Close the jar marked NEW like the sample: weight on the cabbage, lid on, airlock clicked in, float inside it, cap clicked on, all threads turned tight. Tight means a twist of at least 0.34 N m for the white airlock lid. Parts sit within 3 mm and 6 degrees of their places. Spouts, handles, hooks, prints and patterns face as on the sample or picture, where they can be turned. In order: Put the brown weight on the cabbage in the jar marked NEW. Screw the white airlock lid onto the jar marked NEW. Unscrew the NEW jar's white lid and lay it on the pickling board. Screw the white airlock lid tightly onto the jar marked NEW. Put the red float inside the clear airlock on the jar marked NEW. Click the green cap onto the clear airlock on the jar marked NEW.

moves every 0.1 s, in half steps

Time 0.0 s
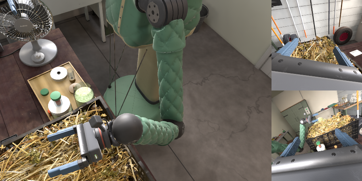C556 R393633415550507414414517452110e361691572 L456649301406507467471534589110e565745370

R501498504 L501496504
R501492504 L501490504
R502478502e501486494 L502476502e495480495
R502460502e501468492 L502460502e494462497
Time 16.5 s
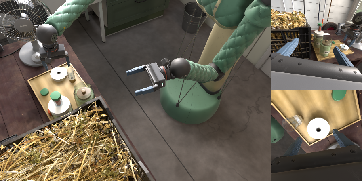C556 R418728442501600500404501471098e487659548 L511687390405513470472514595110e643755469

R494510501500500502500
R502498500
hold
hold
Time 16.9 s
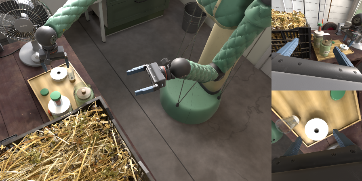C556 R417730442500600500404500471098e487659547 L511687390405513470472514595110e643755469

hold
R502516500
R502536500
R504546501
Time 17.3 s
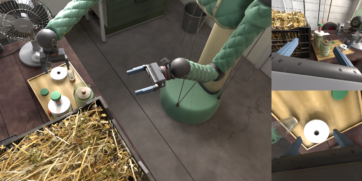C556 R417735441500600500404500471098e488661546 L511687390405513470472514595110e643755469

R502540500
R502534502
R504526503
R504512501
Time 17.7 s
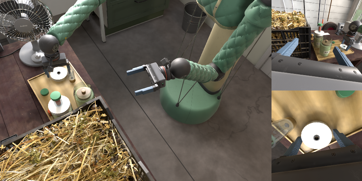C556 R417742441500600500404500471098e490664544 L511687390405513470472514595110e643755469

hold
hold
R502496502500500500476
hold
hold
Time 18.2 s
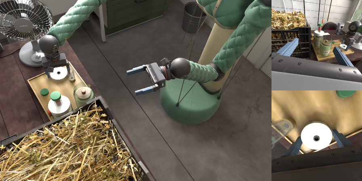C556 R417742441500600500404500471087e490664544 L511687390405513470472514595110e643755469

hold
R504494501
R502476500500496500500
R502452498500492500500
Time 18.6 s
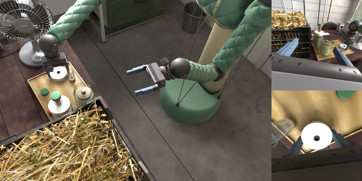C556 R417740441500600500405500469087e490664544 L511687390405513470472514595110e643755469

R500424488500482500500
R502408476500472500500
R502404456500466500500
R504410440500464500500 L500500502
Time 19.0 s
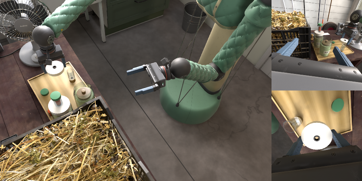C556 R417723434500600500413500451087e488655541 L511686390406513470472514595110e643755469

R513418423500464500500 L486512508502500498500
R524428421500464500500 L471526517504498499500
R544434424500464502500 L450542530506496501500e468494543
R560442437500464502500 L436554540506496501500e473494536
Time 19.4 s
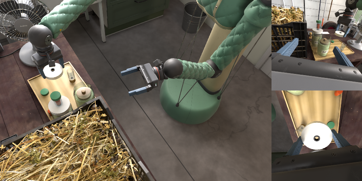C556 R423709419499600500428500430087e491646527 L503694394406514469470511595110e640755475

R576446448500464500500 L423558544508496499500e475494518
R589454453500464498500e513500474 L416558542508496499500e474494498
R593468455500466500500 L416556530508496499500e471494483
R594476449500466500500 L413560520508498499500e461492481
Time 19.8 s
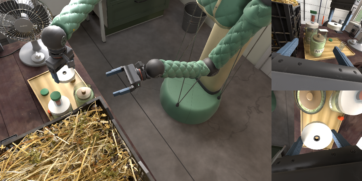C556 R441701408499600500449500414087e492645525 L486707401407516467467505594110e636754477

R585486444500468498500 L416556502510498502500e454488474
R573494444500472498500 L427554489508496501500e454488474
R557498451500480500500 L446542483506498499500
R536498468500488500500 L468528486
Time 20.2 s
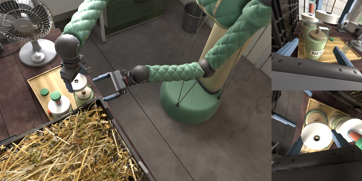C556 R454700397500600501465500406087e495644518 L472717399408518467466500594110e629752473

R519498485 L485510493
hold
hold
R501496504 L502498502
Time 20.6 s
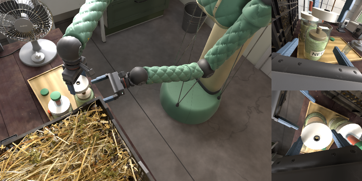C556 R455700396500600500466500406087e496644516 L471718399407518467466500594110e627751472

hold
hold
hold
R501496504
hold
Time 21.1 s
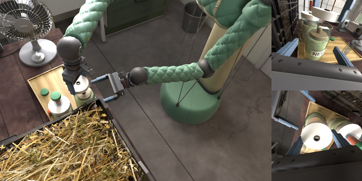C556 R456700395500600500466500406087e497644516 L471719398407518467466500594110e627751472

hold
hold
R512500500 L486500500
R523504498 L472502495
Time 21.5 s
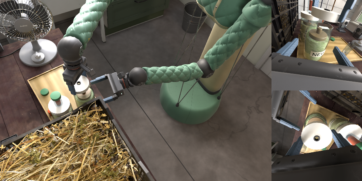C556 R457701395500600500466500406087e496644516 L469719398407518467466500594110e626751472

R523512498 L465502492
R516518501 L467502490
R510522502498500500500 L469504491e465488482
R504518503 L471502491e467488480
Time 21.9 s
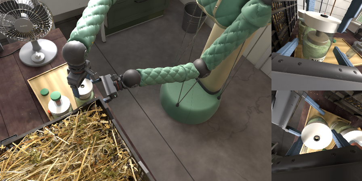C556 R459705395500600500466500406087e497647516 L462721396407518467466500594110e620749470

R502514502 L473500491e469488480
R502510502 L477500494e472488485
L487498496e480492488
Le487494492
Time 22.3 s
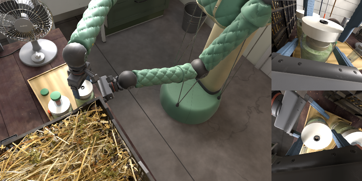C556 R459707395500600500466500406087e497648516 L457721394407518467466500594110e616748468

L502498502500498500500
L502498502500498500468
hold
hold
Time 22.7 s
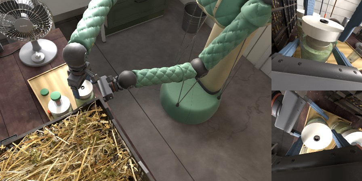C556 R459707395500600500466500406087e497648516 L457721394408518466465500594093e616747469

hold
hold
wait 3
R502502502500516500500
R502502502500536500500
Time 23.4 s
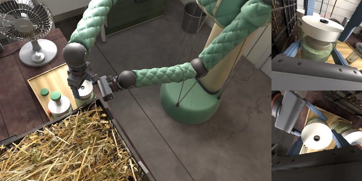C556 R459707394500600500463500407087e497648516 L457721394408518466465500594091e616747469

R502502502500568500500 L502496502
R502502502500594500500
R501502504500612500500
R501502504500616500500
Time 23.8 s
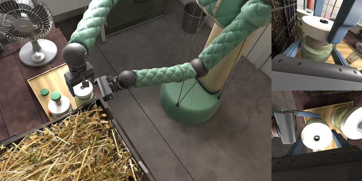C556 R459707394500600500417500444087e498649516 L457721394408518466465500594091e616747469

R501502504500618500500e517524483
R504502503500614500500
R504502503500616500500
R504502503500616500500
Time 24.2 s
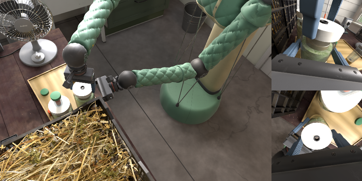C556 R459707394500600500403500523087e499653516 L457721394408518466465500594091e616748469

R502502502500614500500
R502502502500612500500
R502502502500614500500e522524479
R504502503500614500500
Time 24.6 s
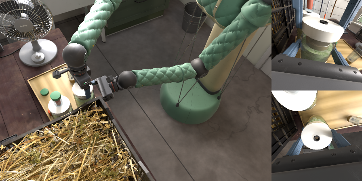C556 R459708395500600500450500586087e500656515 L457721394408518466465500594091e616748469

R504502503500614500500
R504502503500614500500
R502502502500614500500
R502502502500612500500
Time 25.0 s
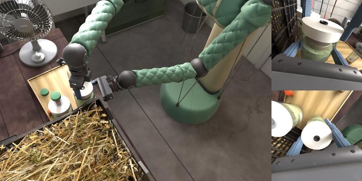C556 R459708395500600500528500596087e502660514 L458721394408519466465500594091e616748469

R502502502500614500500
R502502502500616500500
R502502502500614500500e524522478
R504502503500612500500
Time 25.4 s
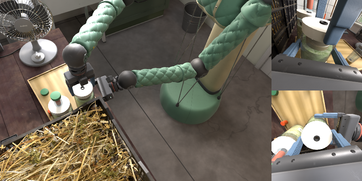C556 R459708395500600500589500546087e504664513 L457721394408518466465500594091e616748469

R504500503500584500500
R502498502500556500500
R502498502500528500500
hold
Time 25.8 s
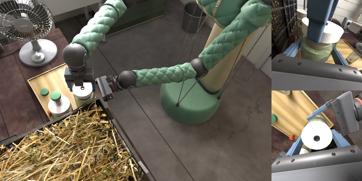C556 R459708394500600500600500504087e505666512 L457721394408518466465500594091e616748469

hold
R501498504500500502510
R501498504500500502508
hold
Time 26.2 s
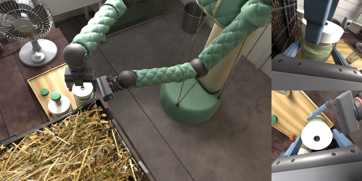C556 R459708395500600500600500503096e505666513 L458721394408518466465500594091e616748469

R502496502
R502496502500494500500
R502496502500458500500
R502496502500416500500
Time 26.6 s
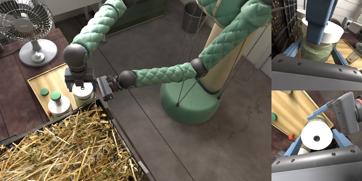C556 R459708394500600500599500514095e505666513 L458721394408518466465500594091e616748469

R501494504500394500500
R501494504500392500500
R502494502500392500500
R504496503500392500500e502484486
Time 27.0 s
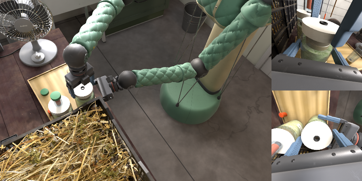C556 R459708395500600500561500579095e502661514 L458721394408518466465500594091e616748469

R502496502500392500500
R502498502500390500500
R502496502500390500500
R501496504500390500500
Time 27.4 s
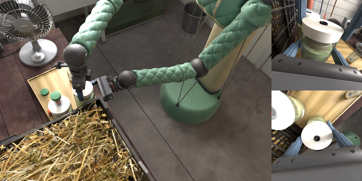C556 R459708394500600500488500599095e501658515 L458721394408518466465500594091e616748469

R501494504500390500500
R502494502500392500500
R502496502500392500500e509494483
R502496502500392500500
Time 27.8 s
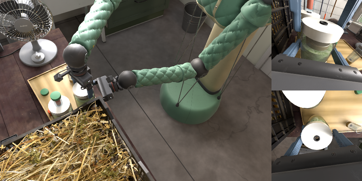C556 R459708394500600500422500562095e499655515 L458721394408518466465500594091e616748469

R504498503500390500500
R502496502500392500500
R502496502500390500500
R502496502500390500500
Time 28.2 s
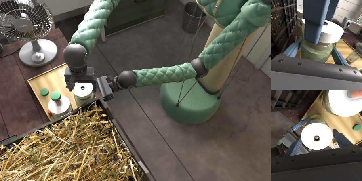C556 R459708394499600500401499489095e498652516 L458721394408518466465500594091e616748469

R503496505500390500500
R501494504500390500500
R502494502500390500500
R502496502500392500500
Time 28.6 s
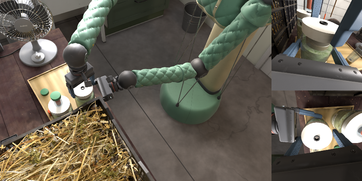C556 R459708394499600500438500422095e497649516 L458721394408518466465500594091e616748469

R502498502500392500500e511500482
R501496504500388500500
R501496504500392500500
R501496504500398500500
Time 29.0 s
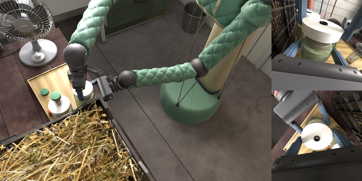C556 R459708395500600500511500401095e497647517 L457721394408518466465500594091e616747469

R502496502500434500500
hold
R502496502500496500500
R502498502500500500479
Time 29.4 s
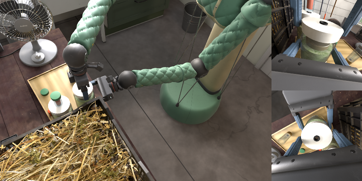C556 R459708395500600500539500408095e497646517 L458721394408518466465500594091e616747469

hold
hold
hold
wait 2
R504498503500520500500
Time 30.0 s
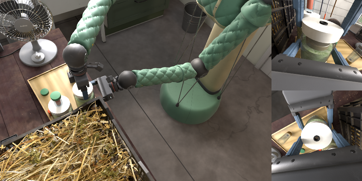C556 R459708394500600500539500408087e497646516 L457721394408518466465500594091e616747469

R504500503500542500500
R502500502500570500500
R502500502500590500500
R502500502500600500500e517522483
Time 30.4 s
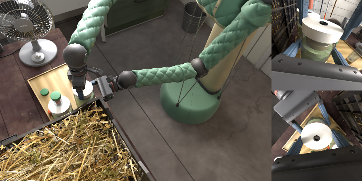C556 R459708395500600500495500400087e497647516 L458721394408518466465500594091e616747469

R502500502500602500500
R502500502500604500500
R504500503500604500500
R504500503500606500500
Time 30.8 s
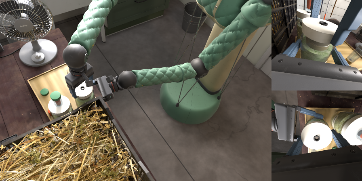C556 R459708395500600500429500430087e498650516 L457721394408518466465500594091e616748469

R504500503498602500500
R502500502498602500500
R502500502498602500500
R502500502498604500500e516520480
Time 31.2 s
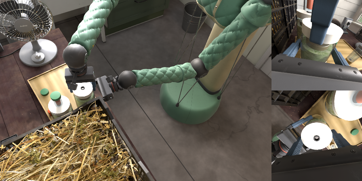C556 R459708395500600500400500495087e498652516 L457721394408518466465500594091e616748469

R502500502498604500500
R502500502498604500500
R502500502498604500500
R502500502498604500500
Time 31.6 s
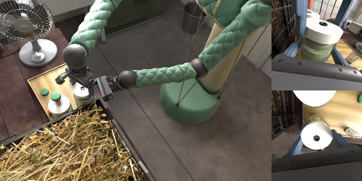C556 R459709395500600500423500564087e499655515 L457721394408518466466500594091e616748469

R502500502498604500500e518520481
R502500502498594500500
R502500502498582502500
R502500502498562502500
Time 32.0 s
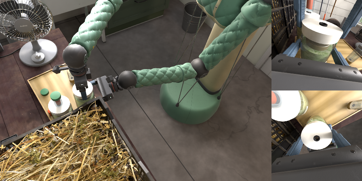C556 R459709395500600500478500598087e501658515 L457721394408518466466500594091e616747468

R502500502498546500500
R502500502498532500500
R502500502498522500500
hold
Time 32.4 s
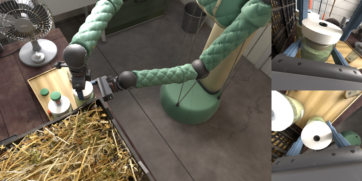C556 R459709395500600500500500600087e501658515 L457721395407518468468500595091e617748466

hold
hold
R502496502498502500500
R502496502500498500510 L502496500500494502519
